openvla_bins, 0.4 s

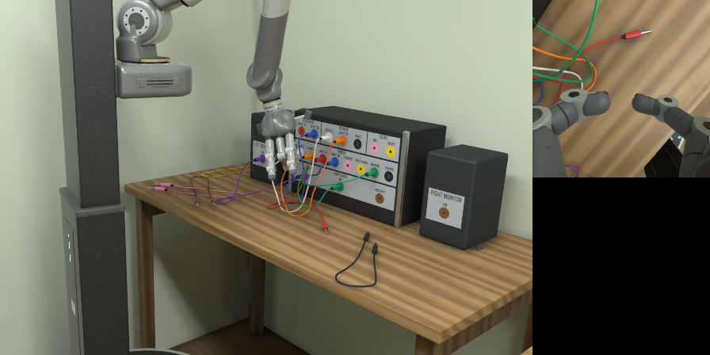R 75 -27 1723, 29 94 15, -23 23 -95, 23, tips 0 -24 157, 30 125 157, 0 22 160, -30 125 157. Camera 599, 3 -96 -27

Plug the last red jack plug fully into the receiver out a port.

133 138 113 131 173 161 38 128 128 128 128 128 128 128 128 128 128 128 128
